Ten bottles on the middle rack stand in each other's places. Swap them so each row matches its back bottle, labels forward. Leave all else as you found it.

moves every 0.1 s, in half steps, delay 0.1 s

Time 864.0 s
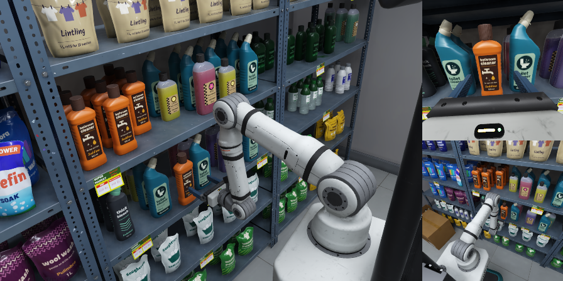C529 R475699521428500570570500572094e511607487

hold
hold
hold
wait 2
R485500509
R470502521
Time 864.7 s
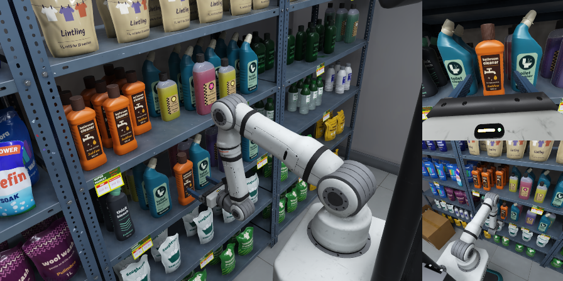C529 R475699521428500570570500572094e511607487

R458502531
R459502537
R459500541
R461500539
R469500533
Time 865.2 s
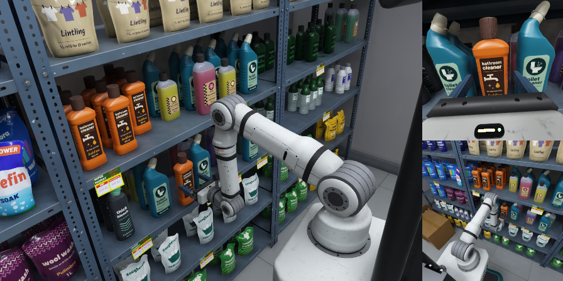C529 R464700530428499570570500572094e510608486

R474500524
R482498520
R485498515
hold
hold
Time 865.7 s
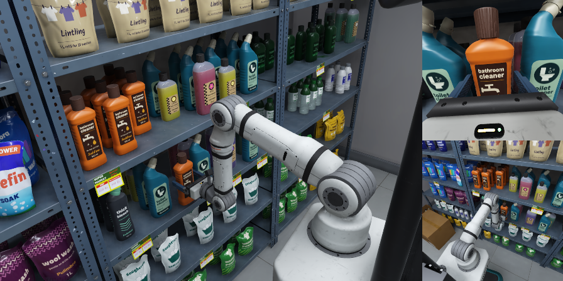C529 R459700535428500570570500572094e510608486

hold
R500500500500500500460
R500500500500500500460
R500500500500500500460
R500498500500500500460
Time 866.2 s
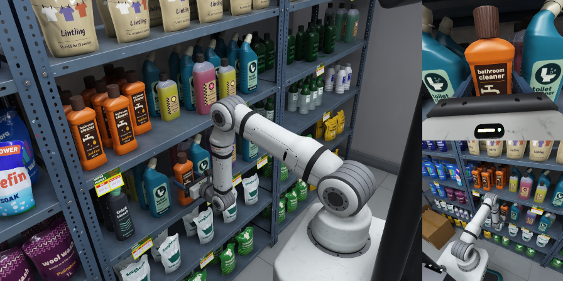C529 R459700536428500570570500572078e510608486

R500498500500500500490
R500500500500500500490
R500492500500500500490
R500482500500500500490
R500476500
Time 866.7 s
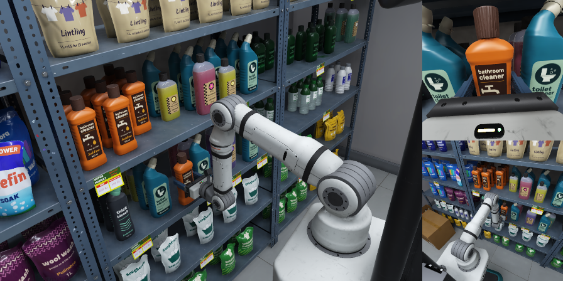C529 R458699536428500570570500572076e510608486

hold
R500492500
R500496500
hold
hold
hold
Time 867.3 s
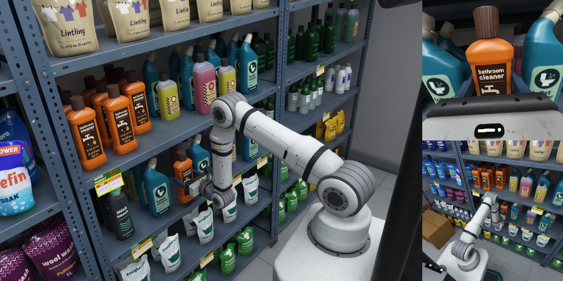C529 R458697536428500570570500572076e510605486

R515496485
R533494467
R554492445
R563484435
R557460431
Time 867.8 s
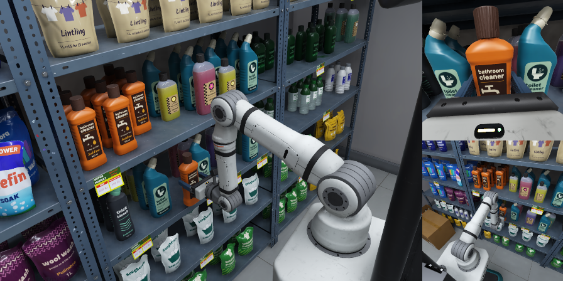C529 R468696526428500570570500572076e511603485

R541432436
R518408446
R499396460
R486390471
R480390476
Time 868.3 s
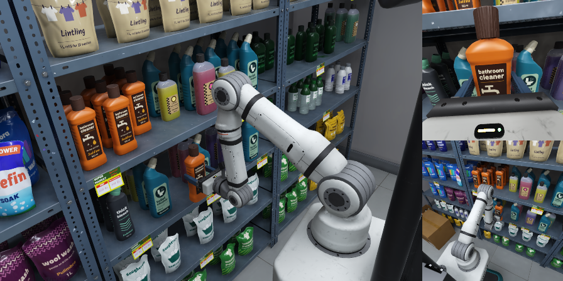C529 R472674513428500570570500572076e514581473

R478390478
R478390480
R478390478
R480390478
R480388478
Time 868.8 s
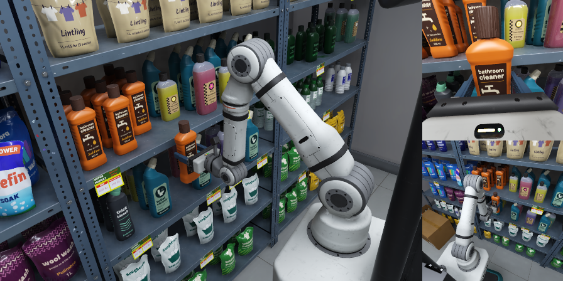C529 R467646508428500570570500572076e527555454

R478390480
R477390484
R471392488
R460398501
R445410516
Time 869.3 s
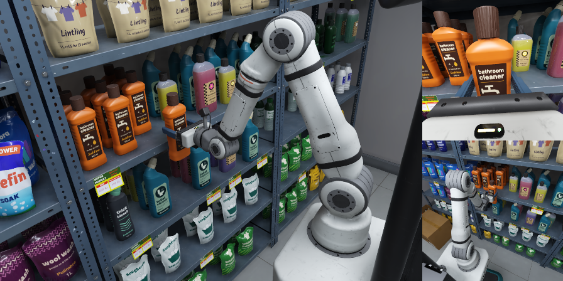C529 R460618504428500570570500572076e546541438

R433438542
R426464558
R433486564
R444496555
R457500544
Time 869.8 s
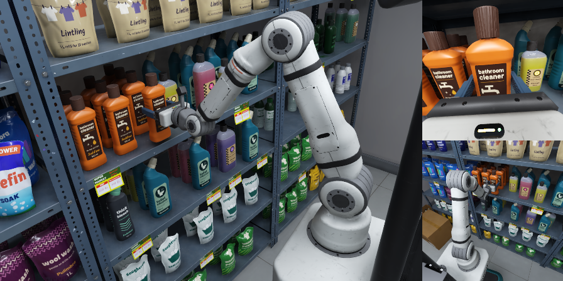C529 R442609517428500570570500572076e541544442

R467502535
R476506526
R483510517
R493514509
R498512502
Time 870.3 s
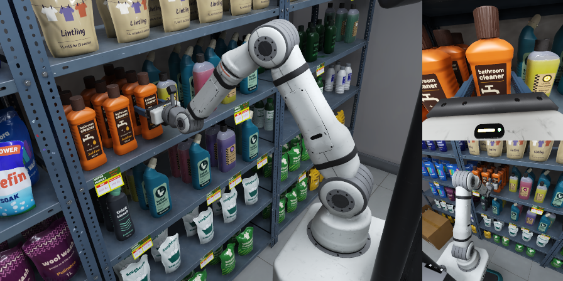C529 R436611523428500570570500572076e535548447

hold
R502500498
hold
hold
R502502500500500500518
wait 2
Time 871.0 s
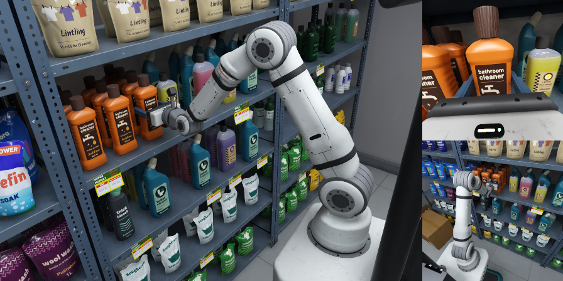C529 R436612523428500570570500572078e534548447

hold
R500500498
hold
hold
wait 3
R517498485
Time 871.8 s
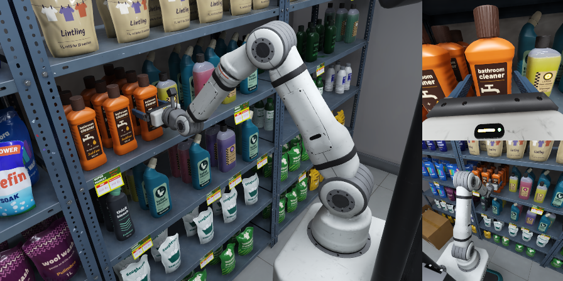C529 R436613523428500570570500572094e534548447

R534498469
R552498452
R566498447500500500510
R585498459
R599498484
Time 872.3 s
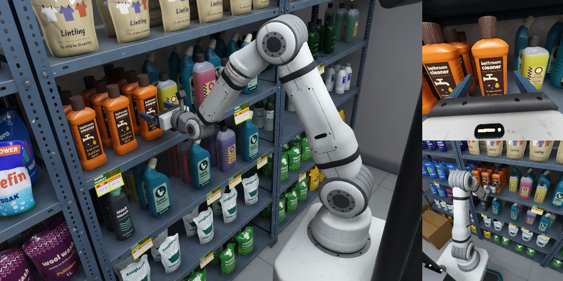C529 R446613514428500570570500572094e541544442

R600498520
R593498553
R578500576
R565500589
R534500598
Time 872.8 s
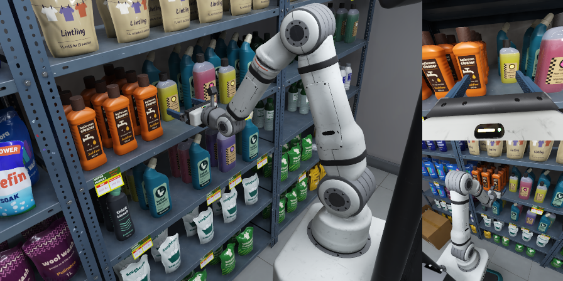C529 R470612521428500569569500572104e554539442

R504500600
R473502586
R459500565
R459498543
R470498528
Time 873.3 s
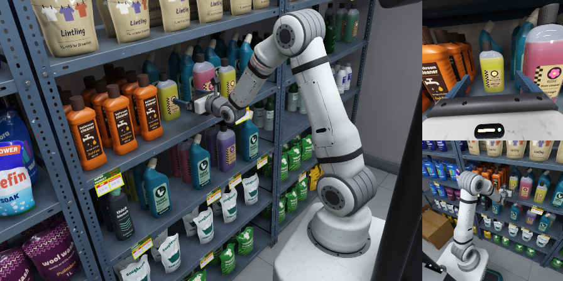C529 R469612545428500570570500572104e550545456

R483500515
hold
hold
hold
R500500500
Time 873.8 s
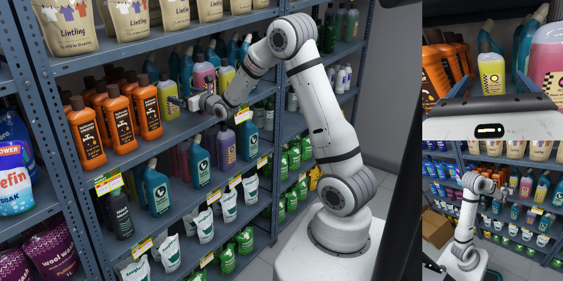C529 R465612548428500570570500572104e548546457

hold
hold
R487498511
R472500522
R459502533
R455500538
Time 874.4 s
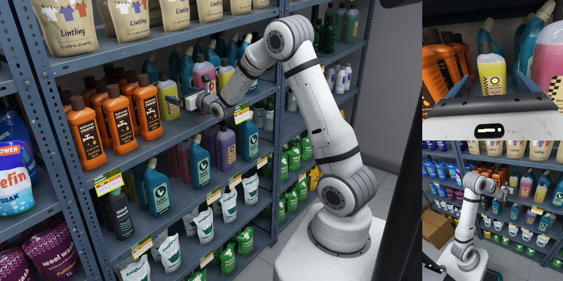C529 R462612551428500570570500572104e547547459

R457498538
R463500537
R469500533
R474500526
R481498518
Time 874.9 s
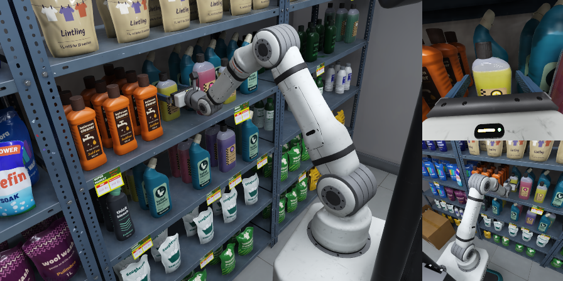C529 R451612561428500570570500572104e540554465

R487498513
R493500509
hold
hold
R502498498500500500460
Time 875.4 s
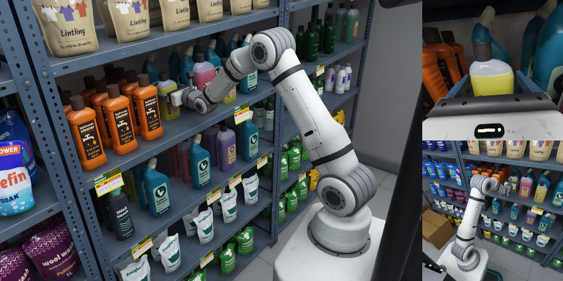C529 R449612563428500570570500572104e538556467

R502498500500500500460
R500500500500500500460
R500500500
R500500500500500500460
R500498500500500500460
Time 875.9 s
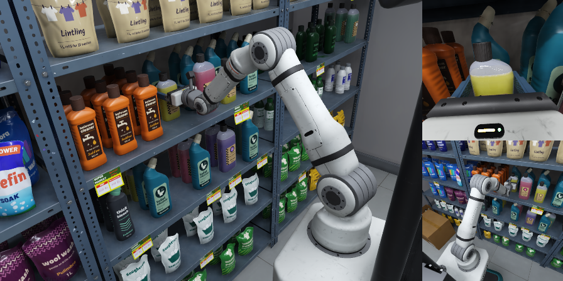C529 R449612563428500570570500572083e538556467

R500498500500500500490
R500488500500500500490
R500478500500500500490
R502476498
hold
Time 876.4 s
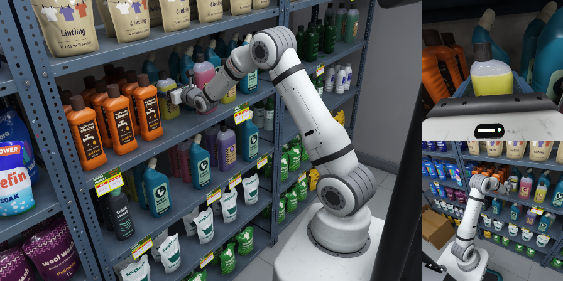C529 R449610563428501570570500572083e539554466

R502492500
hold
R500494500
hold
hold
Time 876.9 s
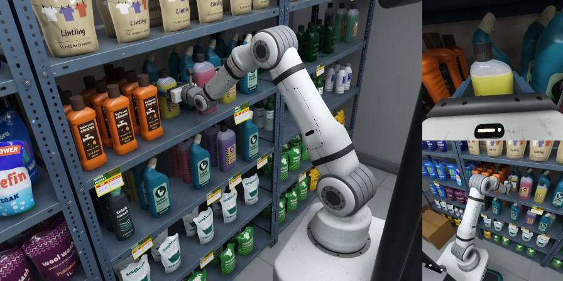C529 R449609563428500570570500572083e539554466

hold
R517496483
R535496465
R556494447
R565494439
R569496432
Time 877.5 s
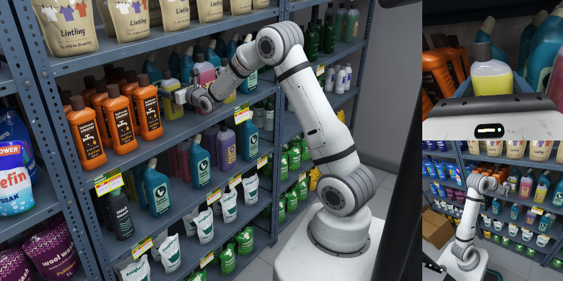C529 R457609555428500570570500572083e545548459

R569496430
R571496430
R571500430
R570514428
R566534428
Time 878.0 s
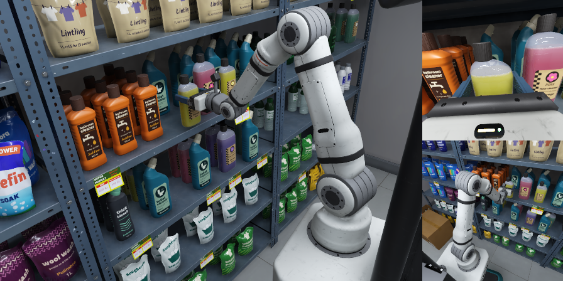C529 R473609539428500570570500572083e555541449

R549564440
R529590456
R508608471
R496614480
R493614485
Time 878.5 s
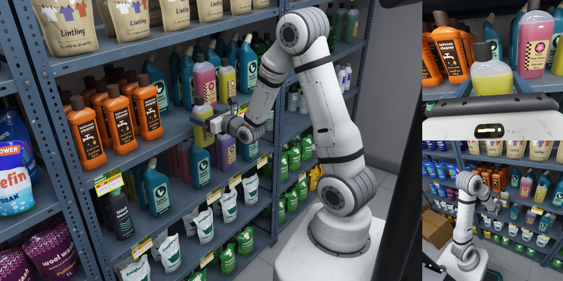C529 R483630525428500570570500572083e547547458

R491612487
R489610487
R489610487
R489610485
R489610487
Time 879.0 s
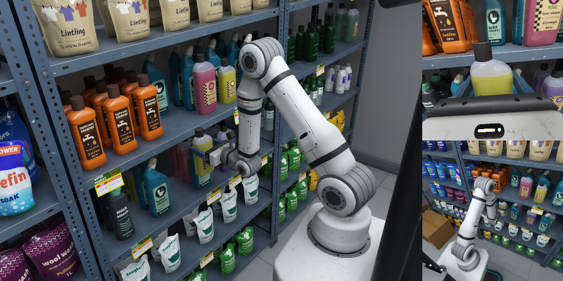C529 R481660522428500570570500572083e527571476

R489610489
R485608493
R472602506
R458592521
R441566543
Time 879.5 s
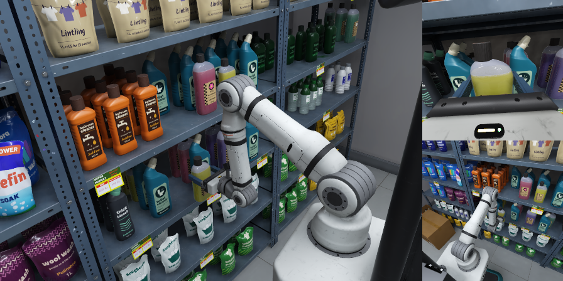C529 R475689522428500570570500572083e513599485

R431536560
R427512570
R431500568
R437496563
R442492557
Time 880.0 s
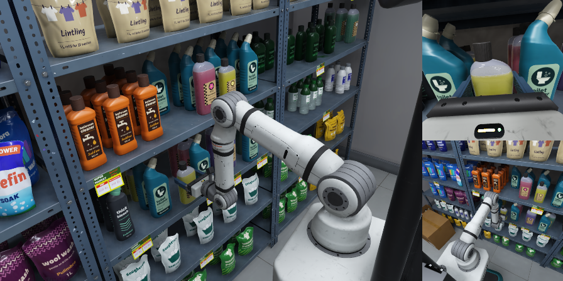C529 R457697537428500570570500572083e510606486

R454492548
R463494537
R476502526
R483508517
R493512509
